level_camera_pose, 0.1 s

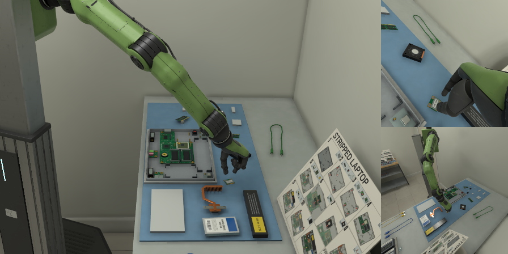R 166 923 1341, -9 100 -1, 93 9 36, 7, tips 15 31 125, 15 63 126, 6 43 74, -10 40 66. Base. Camera 978, 2 49 87, 100 -4 0
R542731585491600499593509536007t500500500i500500500m500500500r500500500 B500500500

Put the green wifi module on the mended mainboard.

Ri499500500
